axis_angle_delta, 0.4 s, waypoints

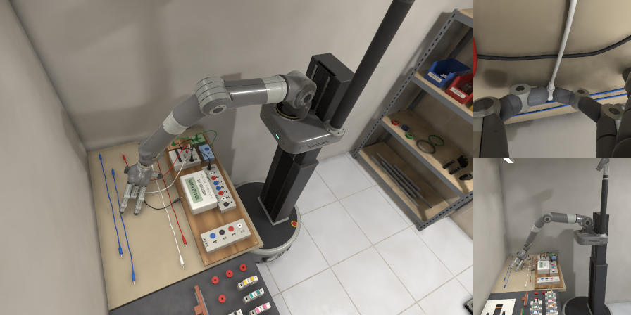R 786 -64 871, 48 5 -87, 17 97 16, 4, tips 0 -17 158, 30 106 171, 0 11 160, -30 108 169. Base. Camera 702 679 1952, -34 -55 -76, -91 40 11

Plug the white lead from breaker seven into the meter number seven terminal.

position: 0.0 -0.1 1.7; rotation: 0.01 -0.85 -0.52 0.1; gripper: 0.0; thumb: 0.0 0.4 -0.2; index: 0.0 -0.9 0.5; middle: 0.0 -0.7 -0.3; ring: 0.0 -0.9 0.5
base: 0.0 0.0 0.0
